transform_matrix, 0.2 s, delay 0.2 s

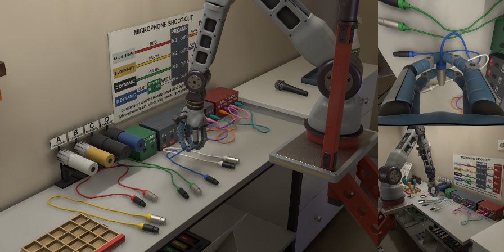R 634 146 101, 10 2 -99, 98 -15 9, 1, tips 18 -8 147, 18 9 146, -18 15 146, -18 -15 146. Base. Camera -308 1359 866, 56 -72 -41, -79 -62 0
matrix: 0.148 0.984 0.098 0.634 0.988 -0.151 0.023 0.146 0.037 0.094 -0.995 0.101; gripper: 0.001; thumb: 0.018 -0.008 0.147; index: 0.018 0.009 0.146; middle: -0.018 0.015 0.146; ring: -0.018 -0.015 0.146
base: 0.000 0.000 0.000

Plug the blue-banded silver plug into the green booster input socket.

matrix: -0.541 0.829 0.141 0.676 0.841 0.537 0.065 0.161 -0.022 0.154 -0.988 0.100; gripper: 0.000; thumb: 0.018 0.014 0.134; index: 0.018 -0.022 0.127; middle: -0.018 -0.017 0.129; ring: -0.018 0.017 0.129
